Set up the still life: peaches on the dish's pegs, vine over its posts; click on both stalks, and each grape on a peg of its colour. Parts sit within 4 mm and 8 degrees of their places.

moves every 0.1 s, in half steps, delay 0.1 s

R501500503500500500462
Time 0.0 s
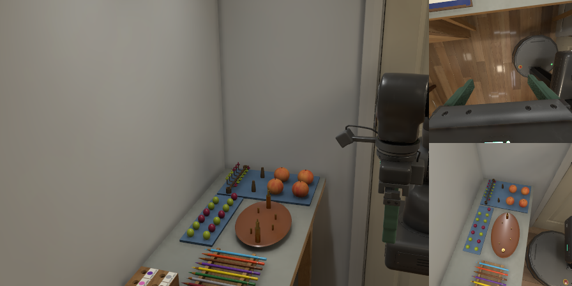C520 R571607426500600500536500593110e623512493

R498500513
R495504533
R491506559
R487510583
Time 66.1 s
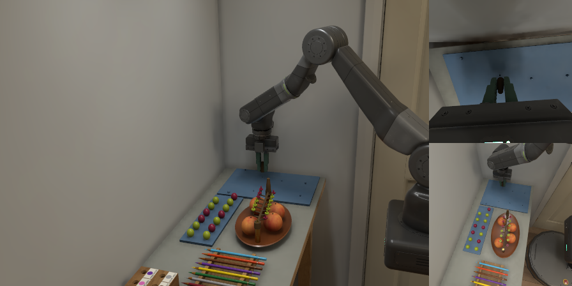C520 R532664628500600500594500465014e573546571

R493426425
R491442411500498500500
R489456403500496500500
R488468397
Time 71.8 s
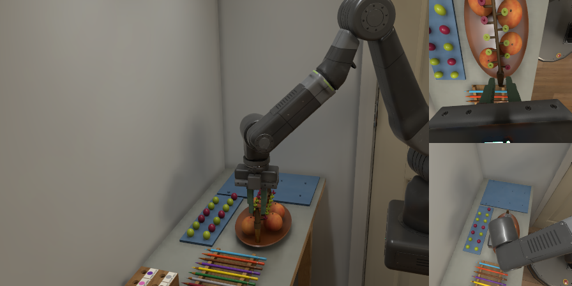C520 R518648520500600500597500475022e582523511

R492476543
R487488571500502500500
R481492594500504500512
R480496607500504500500
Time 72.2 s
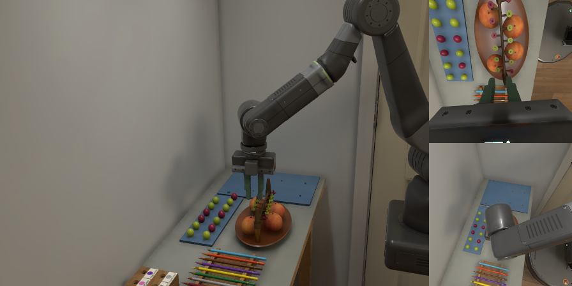C520 R516642529500600500597500474022e584521516

R477498611500506500500
R479500612500506500500
R479502612500504500500
R480510610502504501500
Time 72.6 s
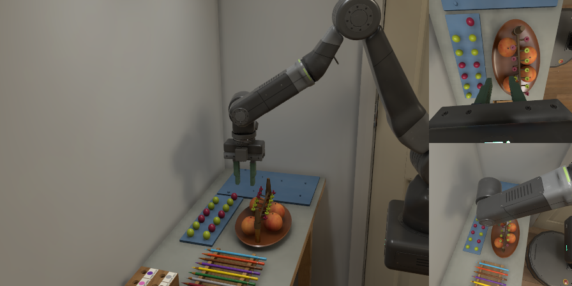C520 R511642552500600499596500470034e578525526

R480518607503506499500
R479534602503506499500
R480550593502504501500
R486570573
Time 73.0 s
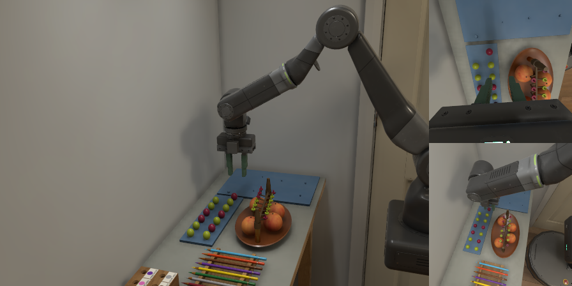C520 R506646575500600500594499467034e571532538

R492578550500502500500
R497570525
R499550509
R502524501
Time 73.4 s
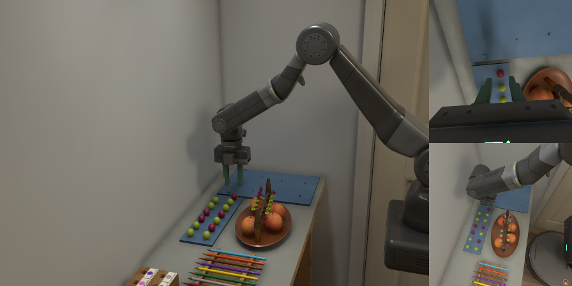C520 R504662587501600499594499465034e562543547

hold
R501500498
hold
hold
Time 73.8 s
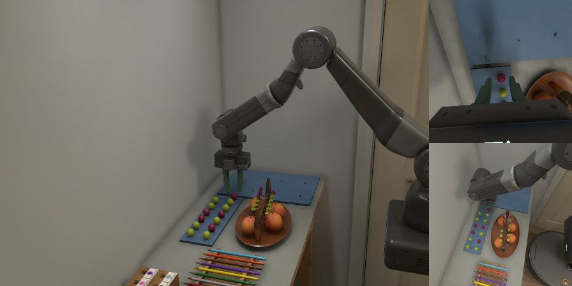C520 R504665588500600500594500466034e560544548

hold
hold
R502498497
hold
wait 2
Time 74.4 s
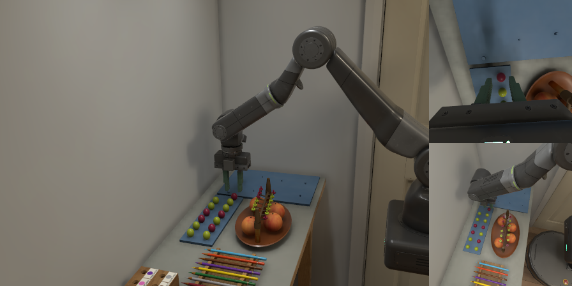C520 R504665587500600500594500466034e560544547

R502514497
R503528495
R502534497
R501528498
R501516498
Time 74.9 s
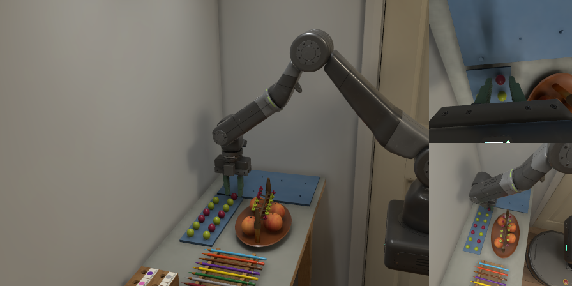C520 R504670587500600500594499466034e558547548

R501504498
hold
R503498499502500501466
hold
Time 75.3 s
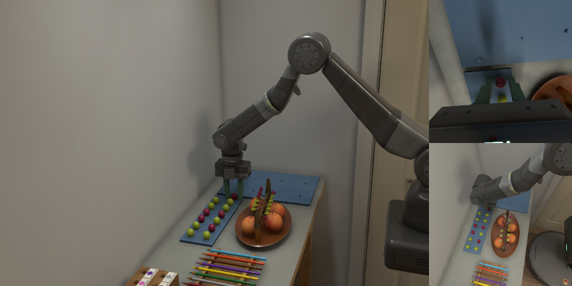C520 R504672587500600500594499466034e557548548

hold
hold
hold
hold
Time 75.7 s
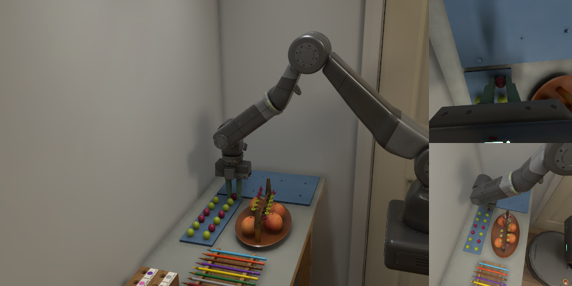C520 R504672587500600500594500466021e557548548

R501488498
R501468498
R504442498
R506418495
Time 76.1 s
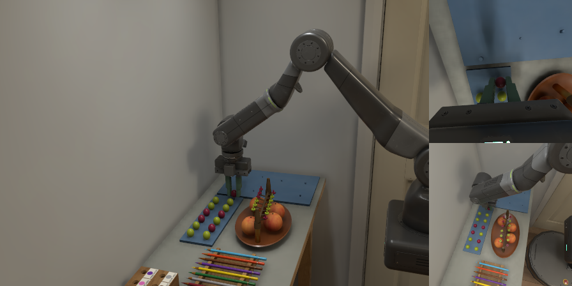C520 R504668586500600500594500466020e559546548

R514402490500498500500
R521398483498496499500
R535408473498494499500
R549422461500494500500
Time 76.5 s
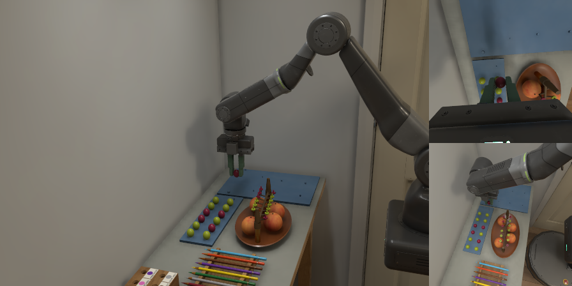C520 R507648584500600500595500467020e568535543

R562446448500494500500
R572470441500494500500
R578490437
R579498438498496499500
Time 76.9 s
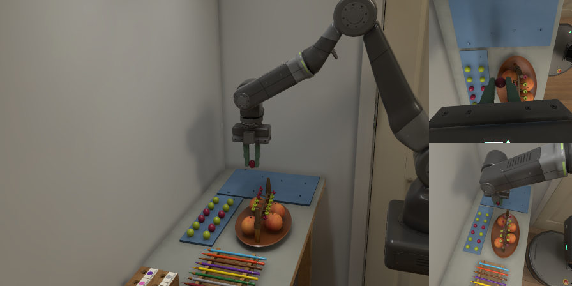C520 R521638573499600500596501472020e582524536

R568504447498496499500
R549510461500496500500
R529524476
R512542489
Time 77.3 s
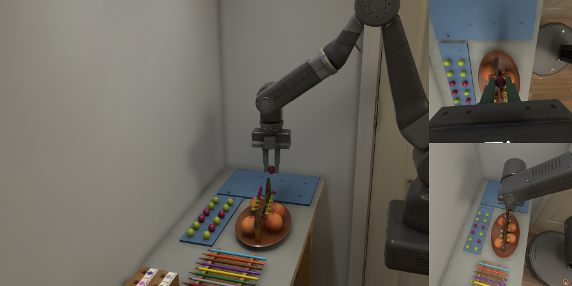C520 R534640563499600500597501474020e592518530

R503552499
R500548500
R502534501
R503514499
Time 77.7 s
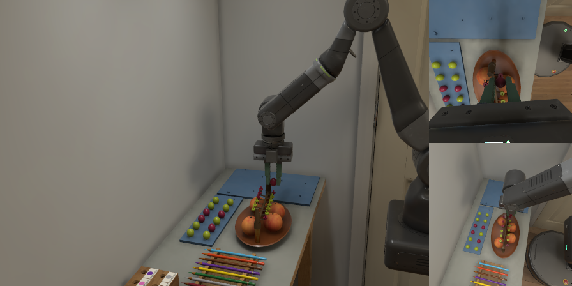C520 R534650562500600500597500474020e587521531

hold
hold
R501504498
R501508498
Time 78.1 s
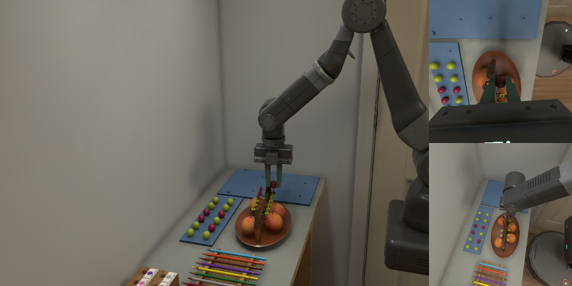C520 R534651562500600500597500474020e585521531

R501512498
R501512498
R501514498
R501514498
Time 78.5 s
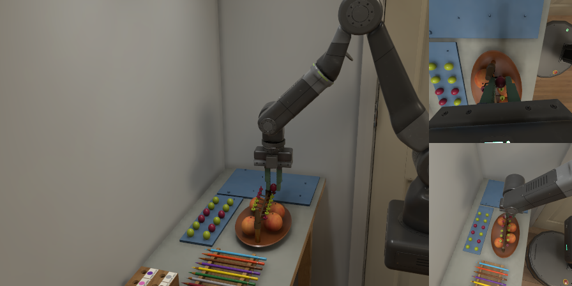C520 R534654562500600500597500474020e584522532

R503516499
R501522498
R500522500
hold
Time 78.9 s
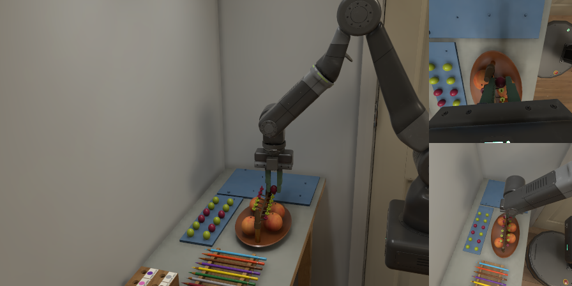C520 R534655562499600500597501474021e582523532

hold
R500508500
R500500500498500499510
R500498500500500500507
R500498500500500500500
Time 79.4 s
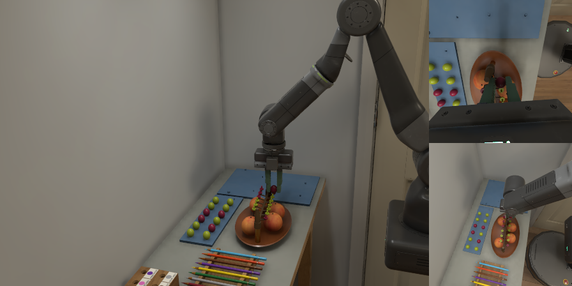C520 R534655562500600500597500474020e583523532

hold
R503494499
R503480499
R501464498
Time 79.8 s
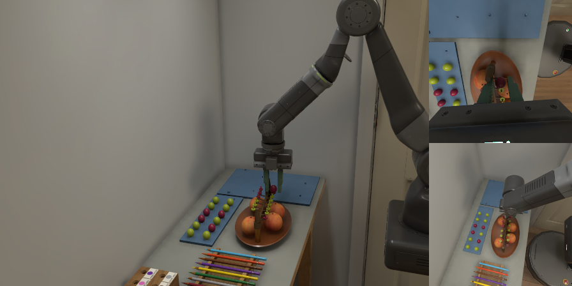C520 R534655562500600500597500474027e583523532

R496454499
R490452500
R471464504500502500500
R449480506
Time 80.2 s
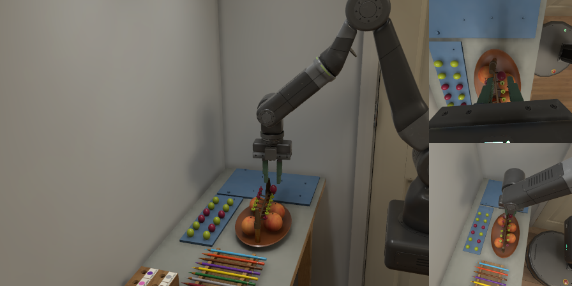C520 R533646562500600500597500474027e588520530

R426494509500504500500
R412500512500506500507
R406508513500508500500
R408516510500506500500
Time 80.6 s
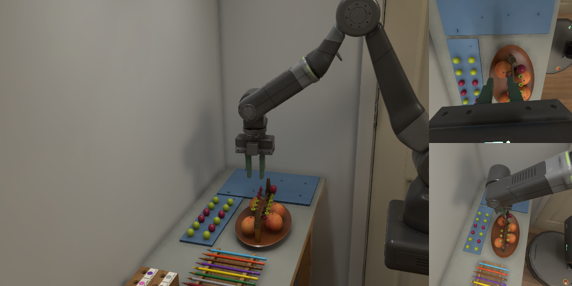C520 R518644564500600500596500471027e580524532

R421534509500506500500
R438552509501506503500
R459568506501504503500
R474574502501504503500
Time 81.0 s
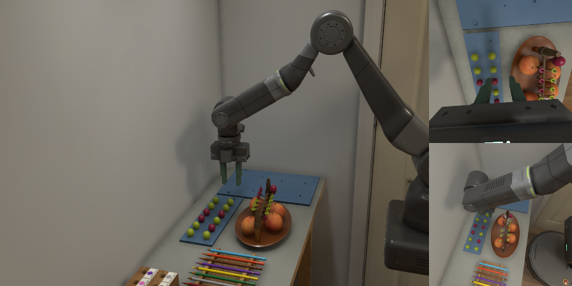C520 R501651566501600500594499467034e566535534

R487562501
R497542501500500500500
R502520501
hold
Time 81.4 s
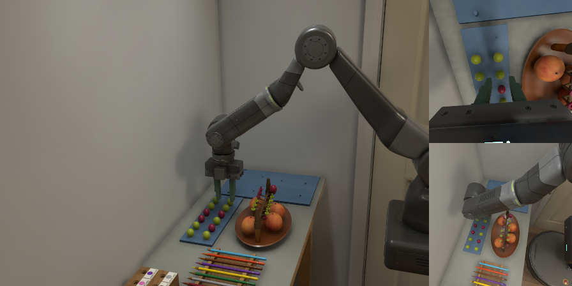C520 R497664567500600500594500465034e558543536

hold
hold
R502514501
R501528503
R501534503
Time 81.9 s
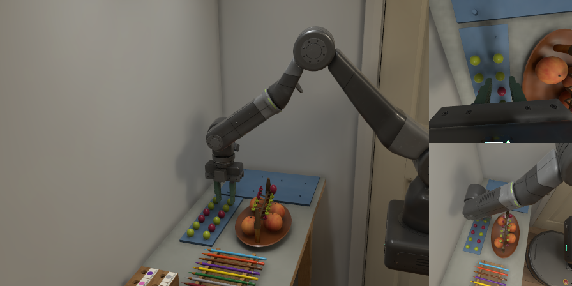C520 R497666567500600500594500466034e557544536

R502528501
R503516499
hold
hold
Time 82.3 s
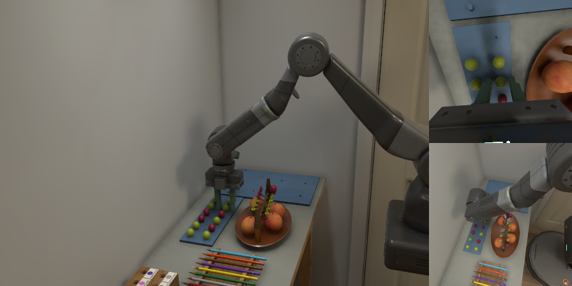C520 R497672567500600500594500466034e555547537

R500498500500500500466
hold
hold
hold
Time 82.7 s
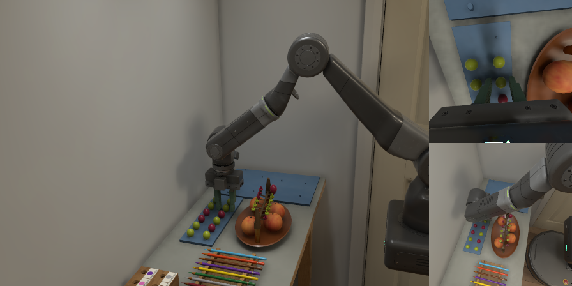C520 R497672567500600500594500466034e554547537

R503498499
R503500499
R503496499
R503480499
R503458499
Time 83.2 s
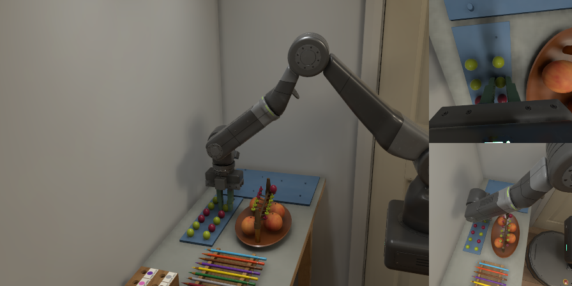C520 R497671567500600500594500466020e555547537

R507432497
R512414496500498500500
R527406492500494500500
R543412486500494500500
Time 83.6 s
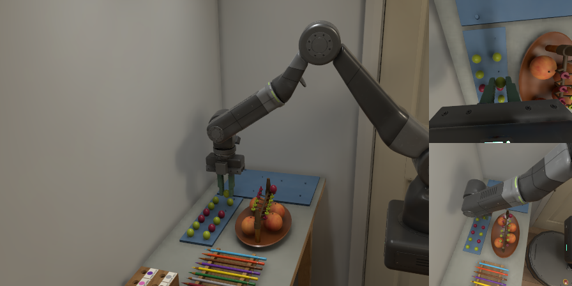C520 R499656567500600500594500467020e561540535

R562432480500494500500
R577452476500494500500
R590474472500494500500
R594490470500492500500
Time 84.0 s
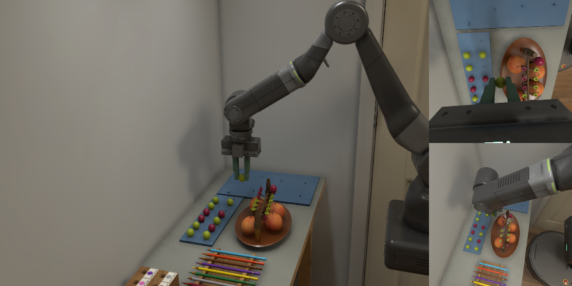C520 R512643562499600500596501471020e575527531

R591502470
R579506474498496499500
R553514483
R530522492
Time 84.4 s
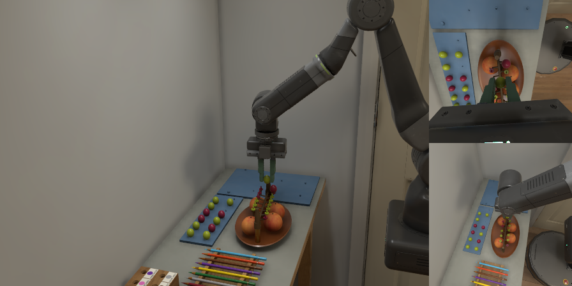C520 R530644557499600500597500475020e588520528

R512532496
R504534498
R503522499
hold
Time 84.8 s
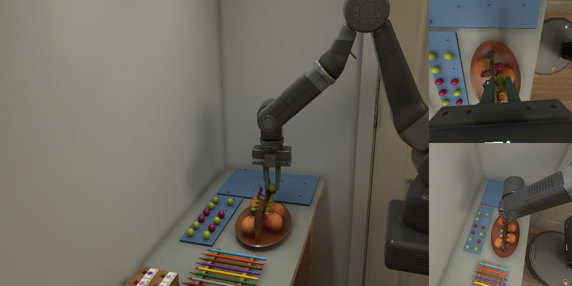C520 R532651556500600499597500475020e586521528

hold
hold
R502504501
R502508501
R502512501
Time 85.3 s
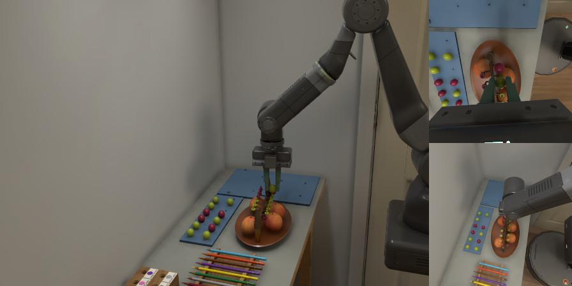C520 R532651556500600499597500475020e585521528

R500512500
R500514500
R502514501
R503516499
